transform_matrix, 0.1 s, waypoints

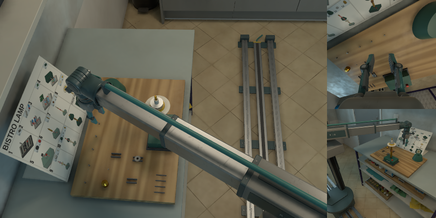R 482 817 146, 0 0 -100, 93 -37 0, 38. Base. Camera -127 396 1218, 52 13 -85, 12 -99 -8
matrix: 0.369 0.930 0.002 0.482 0.930 -0.369 0.000 0.817 0.001 0.002 -1.000 0.146; gripper: 0.038
base: 0.000 0.000 0.000

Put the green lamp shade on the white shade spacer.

matrix: 0.368 0.930 0.002 0.484 0.930 -0.368 -0.005 0.817 -0.004 0.004 -1.000 0.145
base: 0.055 0.001 0.002
